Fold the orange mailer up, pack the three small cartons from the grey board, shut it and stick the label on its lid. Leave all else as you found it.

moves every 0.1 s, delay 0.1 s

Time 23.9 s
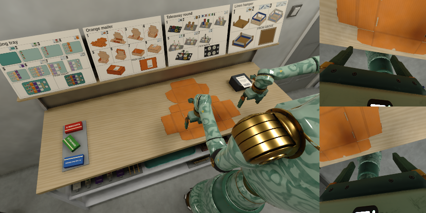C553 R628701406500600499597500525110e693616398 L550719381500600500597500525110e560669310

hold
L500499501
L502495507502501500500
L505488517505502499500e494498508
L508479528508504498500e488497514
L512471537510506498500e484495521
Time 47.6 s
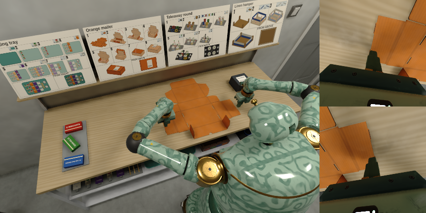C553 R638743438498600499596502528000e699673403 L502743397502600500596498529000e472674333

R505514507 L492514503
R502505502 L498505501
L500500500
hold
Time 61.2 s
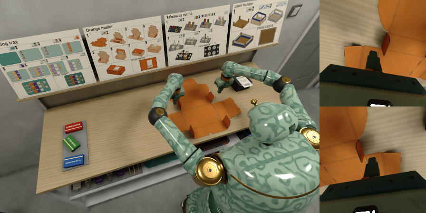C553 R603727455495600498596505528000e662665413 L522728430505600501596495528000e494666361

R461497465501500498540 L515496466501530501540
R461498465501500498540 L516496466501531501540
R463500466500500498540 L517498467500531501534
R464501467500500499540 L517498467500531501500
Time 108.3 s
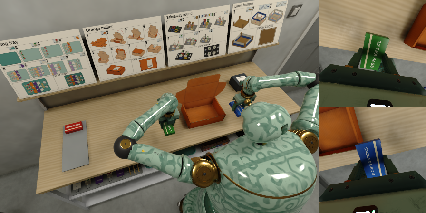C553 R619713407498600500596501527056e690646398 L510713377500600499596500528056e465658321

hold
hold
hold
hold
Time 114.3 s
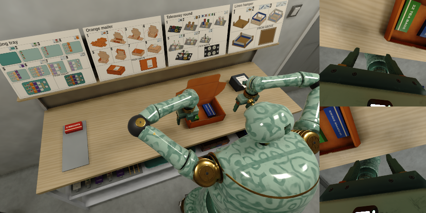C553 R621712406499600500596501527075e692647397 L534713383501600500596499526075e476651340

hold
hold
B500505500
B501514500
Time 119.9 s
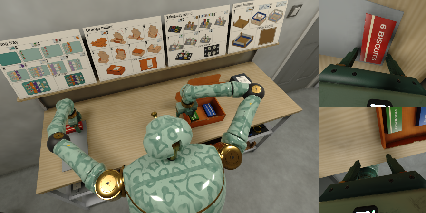C553 R534712391499600500597501525075e605647381 L362747398500600500469500595078e385674332

hold
hold
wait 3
L501496499
L501474499
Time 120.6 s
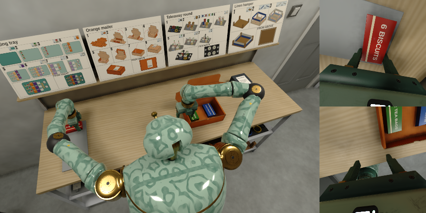C553 R534712391499600500597501525075e605647381 L362747398500600500469500595057e385673332

L504451498500502500500
L518449492500510500500
L534463486499519500500
L547476481499527500500
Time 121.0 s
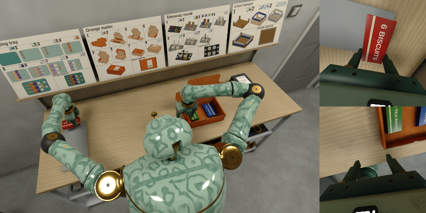C553 R534712391499600500597501525075e605647381 L367731396500600500478500597057e382664325

L554483478499532500500
L558486477500534499500
L559487476499533499500e496490487
L559488476499533499500
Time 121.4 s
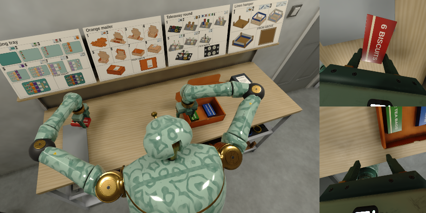C553 R534712391499600500597501525075e605647381 L390724389500600500523500597057e379660317

L560488477499534500500
L560487477500534500500
L559487476500534499500
L559487476499534499500
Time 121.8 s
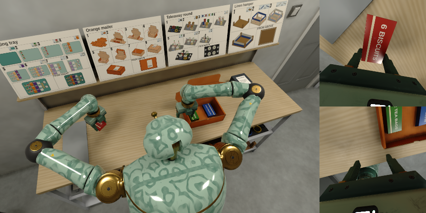C553 R534712391499600500597501525075e605647381 L415719380499600500565500576057e380657317

L559488477499534499500
L560488477499534500500
L556488478500531499500
L536492485500520499500
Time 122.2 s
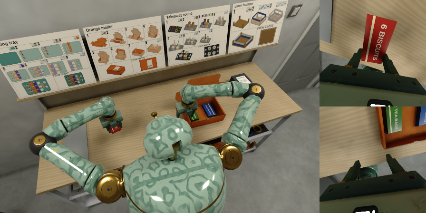C553 R534712391499600500597501525075e605647381 L439714372499600500593501537057e386652326

L514497493
hold
hold
L501499500500501500500
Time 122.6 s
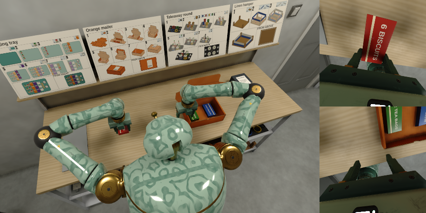C553 R534712391499600500597501525075e605647381 L445713369501600500597499526057e387651327

B500496500
B499488500
B498479500
B497471500
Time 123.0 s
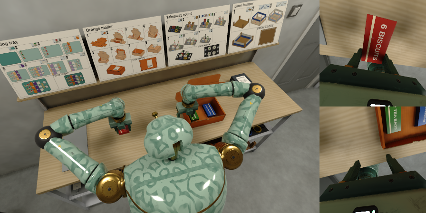C553 R537712392499600500597501525075e609647382 L448713370501600499597499525057e391651328

B496463500
B496456501
B495450501
B495445500
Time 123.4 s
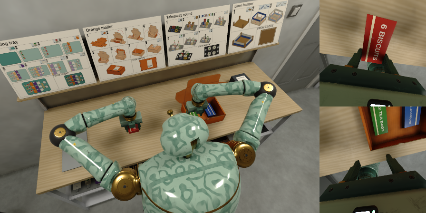C553 R553712394499600500597501525075e627647385 L465713372501600499597499525057e409651330

B494441500
B494439500
B494437500
B494438500
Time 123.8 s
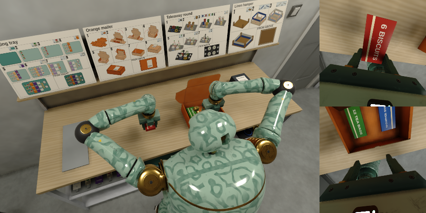C553 R578712398499600500597501525075e652647388 L489713376501600499597500525057e434651334

B494439501
B494442501
B495446500
B495451500
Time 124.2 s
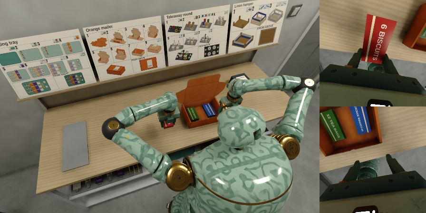C553 R602712402499600500597501525075e676647392 L514713380501600499597500525057e458651338

B496458500
B497465500
B498474500
B498482500
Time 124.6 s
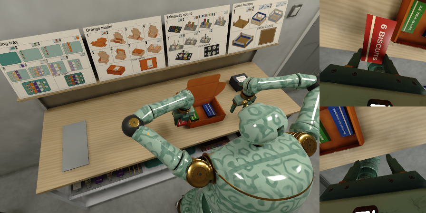C553 R619712405499600500597501525075e691647395 L531713383500600499597500525057e473651340

B499491500
hold
hold
hold
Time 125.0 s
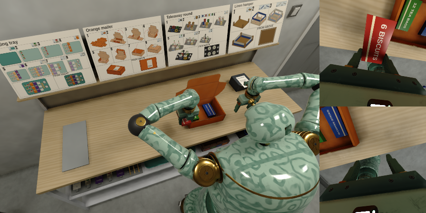C553 R622712405499600500597501525075e693647395 L534713383501600499597500525057e475651341

hold
hold
hold
L517505510
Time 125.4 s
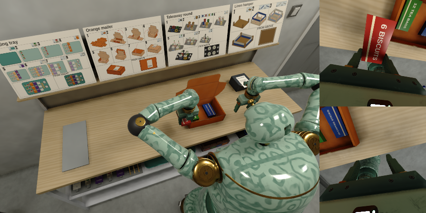C553 R622712405499600500597501525075e693647395 L534713383501600499597499525057e475651341

L534511521
L543514528
L543514527
L542514526
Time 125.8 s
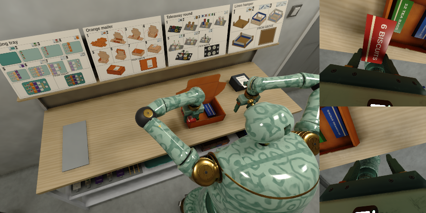C553 R622713405499600500597501525075e693647395 L547718393500600499597500525057e488652357

L543514526501499499500
L543514527
L542514526
L535520522
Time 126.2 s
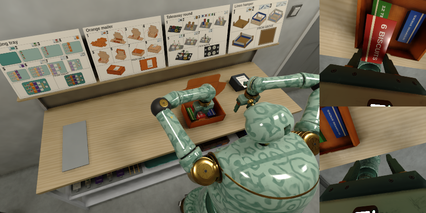C553 R622712405499600500597501525075e693647395 L564724404500600498597500526057e505655370

L527528517
L515538509
L506545503
L500541500
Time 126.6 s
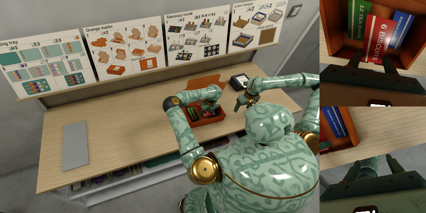C553 R622712405499600500597501525075e693647395 L573737410500600499597500526057e513666375

L500531500501500500510
L500517500501500500509
L500506499
hold
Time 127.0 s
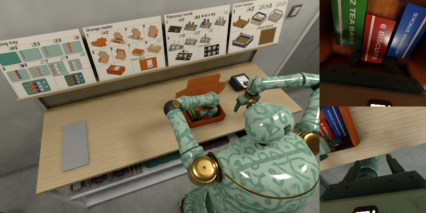C553 R622712405499600500597501525075e693647395 L573749411500600500597500526066e513671376

L500495499
L500474500
R499496501501500500460 L498453500500500500484
R492481510503500501460 L492445499500499499500
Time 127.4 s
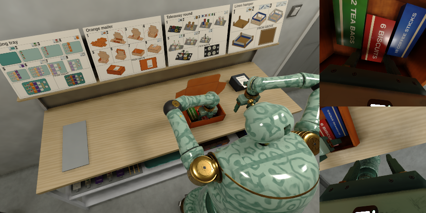C553 R622712405499600500597501525075e693647395 L573742411501600500597500526053e512665375

R483465519506500501460 L483450498500500498500
R478456524508500501463 L466463497500500497500
R478455525508499502500 L452474497500500496500
R478455526508499502500 L444479497501500495500
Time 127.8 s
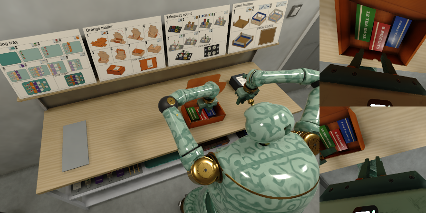C553 R615698413497600508597501525000e686638394 L563724410504600501596496526050e499656367

R479456526508500502500 L443480496501500495500
R478456526509500502500 L443480496501500495500
R478459526508500502500 L443480496501500495500
R474466527507500501500 L442480496501500496500
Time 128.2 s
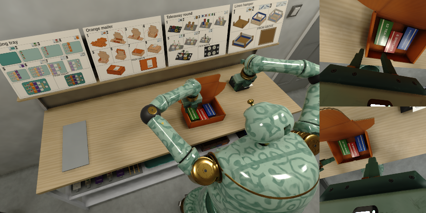C553 R606680424493598519596501526000e676631393 L540716408512599503596488526050e481657351

R468476528505500501500 L443480498500500496500
R463489530 L448482504500500495500
R459498532 L455484513501500495500
R457502532 L468489531501500495500
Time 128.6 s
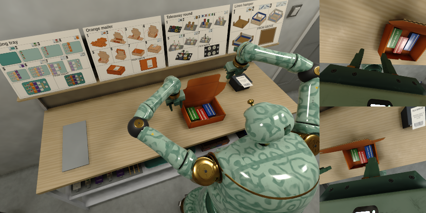C553 R592671436493597524597501526000e658630396 L517708407519598505595480526050e473659340

R459503530 L482494546501500495500
R475503519 L497499546501500497500
R491501507 L506502535501500498500
R500499500 L508501518
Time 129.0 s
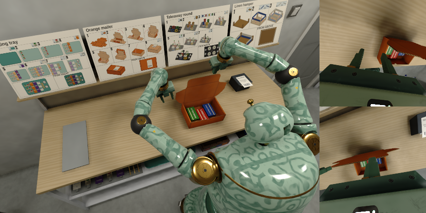C553 R578672446493597523597501526000e643634398 L510706424525597506593474525050e480660352

R501499499
R500500499501500500500
hold
hold
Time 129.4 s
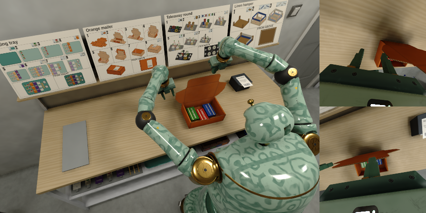C553 R578672446492597525597501526000e643634398 L511706427526596506593474525050e481661353

hold
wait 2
L501500499
hold
hold
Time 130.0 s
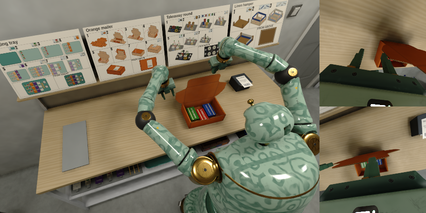C553 R578672446492597525597501526000e643634398 L512706427526596506593474525050e481661353

hold
R501505500
R502510501500499500500
R503510500
R502506498
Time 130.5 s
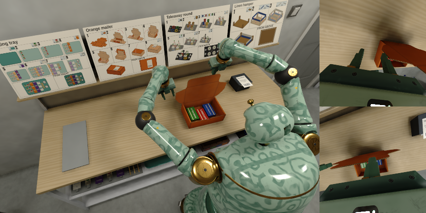C553 R578675446492597524596501527000e645636399 L511706427526596506593474525050e481661353

R501503494
R502503491
R503504489
R503505487
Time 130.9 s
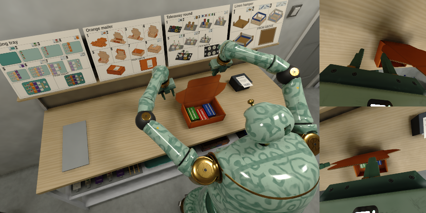C553 R579676443492597525596501527000e647635399 L512706427526596507593474525050e481661353

R503506486
R504507485
R504509484
R504512483
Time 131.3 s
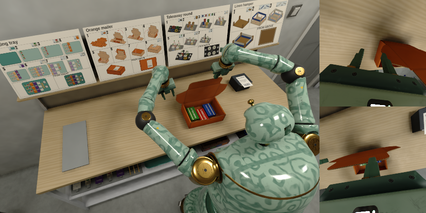C553 R581677437492596525596501527000e652633398 L512706427526596507593474525050e481661353

R505516482500500499500
R505521482501500500500
R505528484502500500500
R504533486503500500500
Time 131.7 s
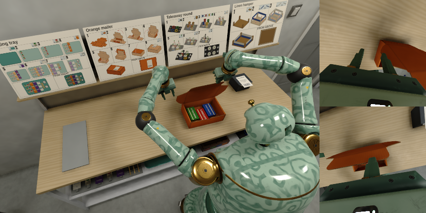C553 R583681429491596527596501527000e657632397 L512706426526596507593474525050e481661353

R503533489505500501500
R502533493506500502500
R501535500507500501500
R499533507506500501500
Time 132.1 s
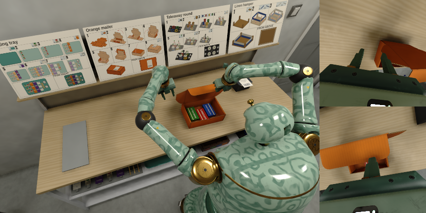C553 R584694425489593534596501527000e660636400 L512706427526596507593474525050e481661353

R499522506504500501500
R500506502501500500500
R502483497497500499500
R502463496493500498500
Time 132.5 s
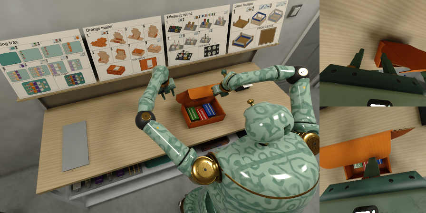C553 R583700427489592538596501527000e660637401 L512706427526596507593474525050e481661353

R500452501490500498500
R502453507488500498540
R520467510489499500540
R542484511490499503535
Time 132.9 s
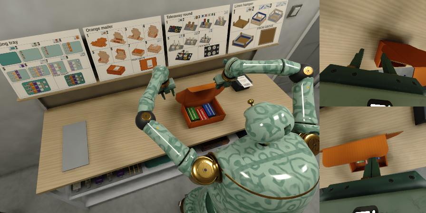C553 R584682429491597525596502527030e660632397 L511706427526596507593474525050e481661353

R555494513490499506500 L502499500
R554500515490499506500
R547508522490499505500
R540518529490499505500
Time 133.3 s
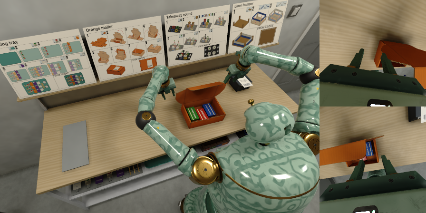C553 R606680435484598511595513528050e678639398 L512706427525596507593474525050e481661353

R537524534491499505500
R535527534491499505500
R526531531493500505500
R514535527495500504500
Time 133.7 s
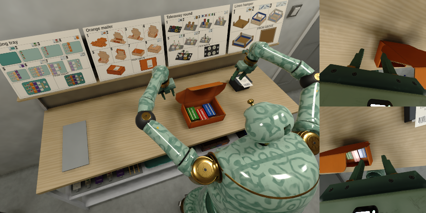C553 R620690450476597496593524527050e682651402 L512706427525596507593474525050e481661353

R499537518
R488533509499500500500
R488521502
hold
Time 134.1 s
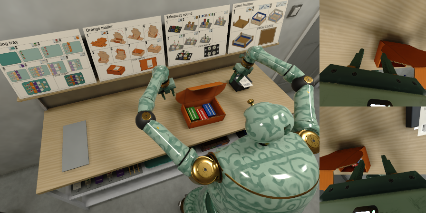C553 R619705456474596492593527526050e678658406 L512706427525596507593474525050e481661353

hold
R500499499501500500500
hold
hold
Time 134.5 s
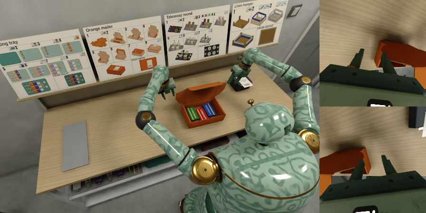C553 R619706456474596493593527526050e678658406 L512706427526596506593474525050e481661353

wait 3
R500499499
hold
hold
R497499496 L504499499
R493500493500501500500 L508499499
R492500494 L509499500500499500500
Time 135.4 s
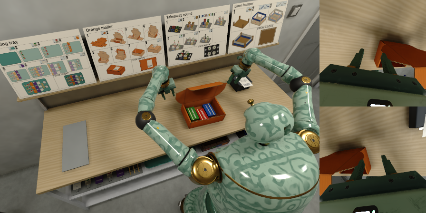C553 R618706455474596493593527526050e679658405 L513706427526596506593474525050e482661353

R493499497 L507499501
R496499497 L505499500500500500500
R496499496 L505500498
R498499494 L505500495
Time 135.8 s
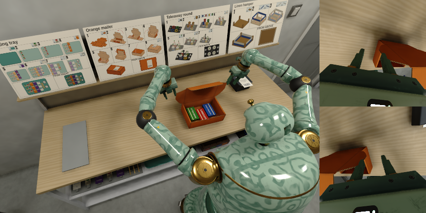C553 R616706454475597493593526525048e678658405 L514706427525597506593474526048e482660354

R498500492 L505500493
R499500489 L506501491
R499501487 L506501489
R499501485e510497495 L507502487
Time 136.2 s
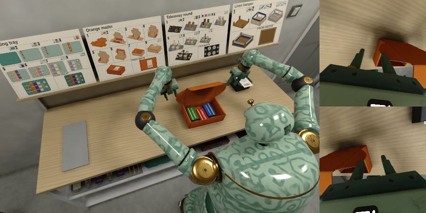C553 R616706451475597494593526525048e682658404 L516706424525597507593474526048e480660351

R498502483e509495495 L509502486
R497502482e510499495 L510502485
R496502482e509501496 L512502486
R494502483e507499496 L513502487
